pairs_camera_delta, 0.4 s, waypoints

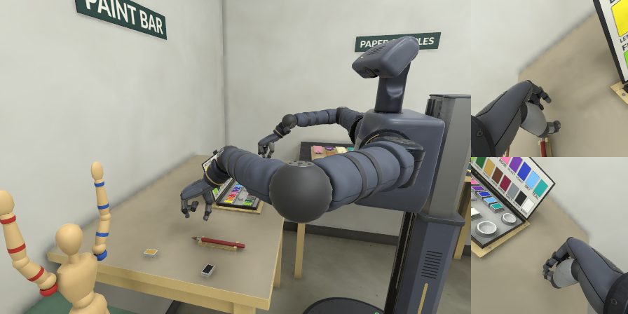R 149 11 1255, -4 96 28, -99 -7 8, 0, tips 14 37 123, 19 48 125, 6 44 68, -10 41 61, -21 40 55. L -120 178 758, -3 96 29, 98 8 -17, 27, tips 15 -17 125, 15 -76 126, 6 -44 74, -10 -40 66, -22 -40 59. Camera 433, -1 -96 -28

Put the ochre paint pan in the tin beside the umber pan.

R: position x=+0 y=+0 z=+0 thumb thumb_x=+1 thumb_y=+2 thumb_z=-1 index index_x=+0 index_y=+2 index_z=+0 middle middle_x=+0 middle_y=+0 middle_z=+0 ring ring_x=+0 ring_y=+0 ring_z=+0 little little_x=+0 little_y=+0 little_z=+0 | L: position x=-93 y=+37 z=-96 rotation rx=-0.1 ry=+2.6 rz=+1.1 grip=+1 thumb thumb_x=+0 thumb_y=+0 thumb_z=+0 index index_x=+0 index_y=+0 index_z=+0 middle middle_x=-1 middle_y=+0 middle_z=+0 ring ring_x=+0 ring_y=+0 ring_z=+0 little little_x=+1 little_y=+1 little_z=+1
